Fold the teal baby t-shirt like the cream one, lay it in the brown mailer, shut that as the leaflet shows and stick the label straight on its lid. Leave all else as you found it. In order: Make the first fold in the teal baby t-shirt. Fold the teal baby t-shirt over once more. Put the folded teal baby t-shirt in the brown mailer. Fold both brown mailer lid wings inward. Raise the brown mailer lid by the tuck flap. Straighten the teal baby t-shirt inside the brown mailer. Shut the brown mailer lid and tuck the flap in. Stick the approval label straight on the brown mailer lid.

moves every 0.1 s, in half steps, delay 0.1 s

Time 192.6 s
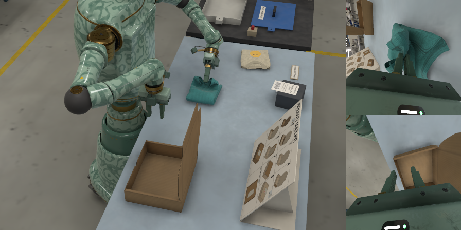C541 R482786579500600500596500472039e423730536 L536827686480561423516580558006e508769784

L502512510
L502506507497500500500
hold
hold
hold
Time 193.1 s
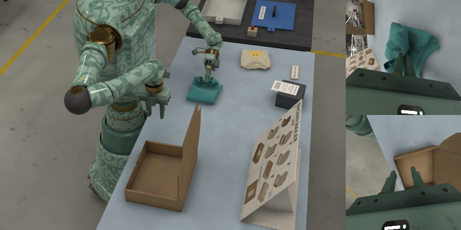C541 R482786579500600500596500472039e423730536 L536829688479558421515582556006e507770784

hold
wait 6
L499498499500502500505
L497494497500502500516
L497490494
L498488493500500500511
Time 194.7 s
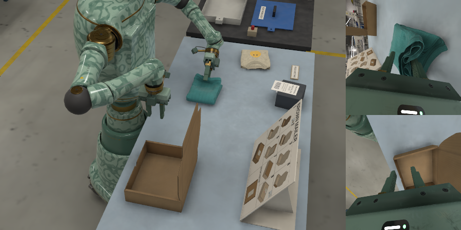C541 R482786579500600500596500472039e423730536 L536826686478558421516582556044e508769784

hold
L500498500
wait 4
L499502501500500500489
L500504503500500500478
L502508504
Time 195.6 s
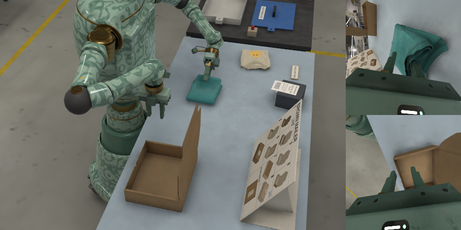C541 R482786579500600500596500472039e423730536 L536826686478558421516582556022e508769784

L500510506500500500489
L502512507
L502510507500500500494
L502508507500500500494
L500506508
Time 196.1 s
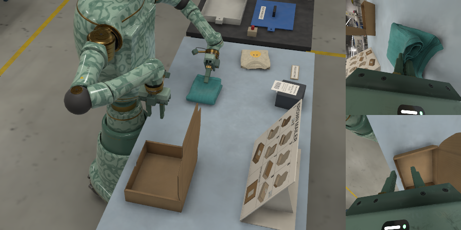C541 R482786579500600500596500472039e423730536 L536829687478558421516582556004e508770784

L500502508
L503498508
L503496508500500500490
L502494510
L500492508
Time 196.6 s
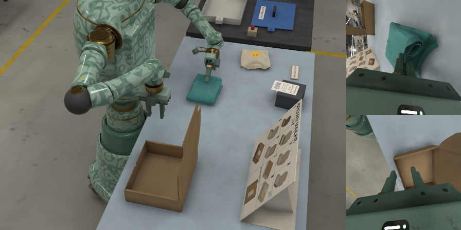C541 R482786579500600500596500472039e423730536 L537829689478558421515582556004e507769785

L500492508
L502494510
L503496508
L503500508
L503502508
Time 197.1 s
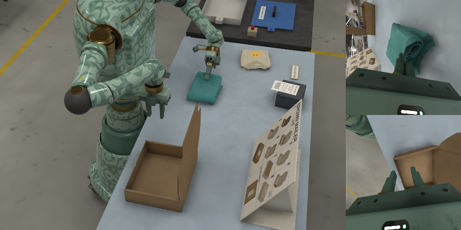C541 R482786579500600500596500472039e423730536 L537828692478558421516582556004e507768786

L502504510
L500504508
L502506507
L502506507
L500504506
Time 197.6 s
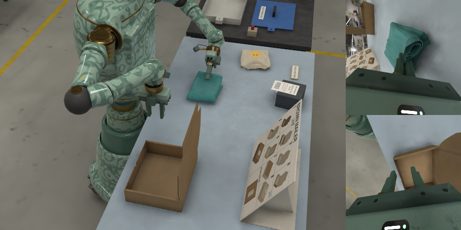C541 R482786579500600500596500472039e423730536 L538829694478558421515582555004e506768786

L500502503
L500502503
hold
hold
hold
L499496499500500500510
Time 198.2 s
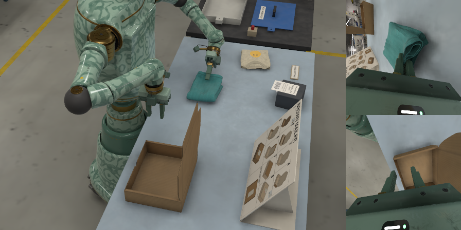C541 R482786579500600500596500472039e423730536 L538830694478558421515582556004e506768786

L499494499500500500515
L500494497
L500492497500500500509
L499492499
L500492500
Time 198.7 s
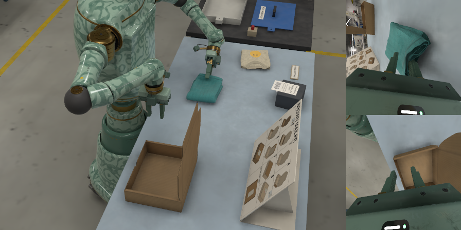C541 R482786579500600500596500472039e423730536 L538828694478558421515582556028e506767787

L502494504
L503496511
L504498523
L505496530
L508496535
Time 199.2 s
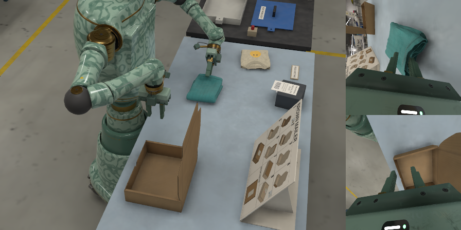C541 R482786579500600500596500472039e423730536 L539827698478558421515582556028e506765788

L511498538
L510500536
L508498532500500500503
L505498524500500500503
L502500516
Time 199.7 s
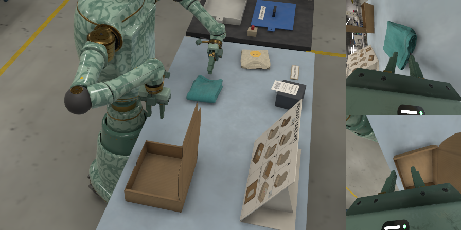C541 R482786579500600500596500472039e423730536 L541826707478558421515582555031e504762791

L502500507
hold
hold
hold
L500494500504500498500
L499486499507498498504
